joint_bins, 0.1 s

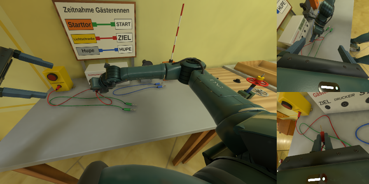R joints 91 25 -94 95 -125 47 79, 586 31 80, 61 47 -64, 27 -88 -39, 12. L joints 65 45 -26 105 -75 89 -49, 456 145 245, 18 -78 -61, -92 9 -38, 110. Torso joints 254. Base. Camera 109 -32 394, 72 -29 -62, -38 -93 0

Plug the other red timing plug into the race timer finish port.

125 120 130 122 118 137 145 0 128 128 128 128 128 128 128 255 128 128 128 128
